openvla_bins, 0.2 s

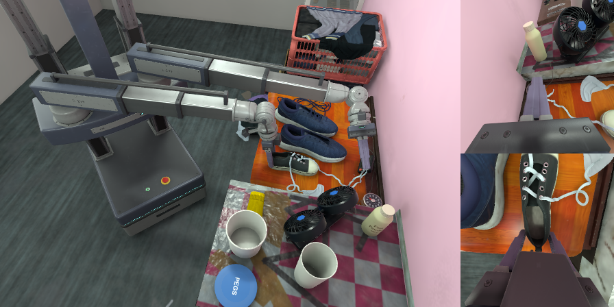R 165 21 1089, 21 64 74, -25 77 -59, 48. L 451 41 923, 7 99 -15, -96 11 26, 0. Camera 912, -1 -61 -80

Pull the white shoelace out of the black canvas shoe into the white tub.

128 128 128 128 128 128 124 131 132 146 150 129 123 0
